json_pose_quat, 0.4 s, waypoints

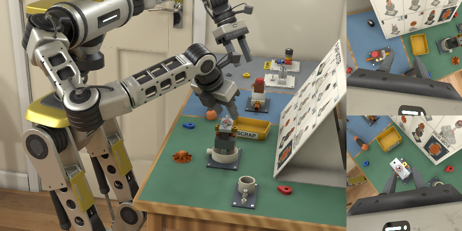R 502 -70 156, 16 54 -83, 96 -28 0, 41. L 430 257 186, 52 -16 -84, -29 -96 0, 52. Base. Camera 944 -1324 753, -39 82 -42, 90 43 1
{"right": {"position": [0.502, -0.070, 0.156], "rotation": [0.175, -0.764, -0.574, -0.235], "gripper": 0.041}, "left": {"position": [0.430, 0.257, 0.186], "rotation": [0.042, 0.948, -0.143, 0.281], "gripper": 0.052}, "base": [0.000, 0.000, 0.000]}

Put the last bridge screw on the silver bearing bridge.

{"right": {"position": [0.542, -0.122, 0.151], "rotation": [0.141, -0.752, -0.620, -0.175], "gripper": 0.038}}
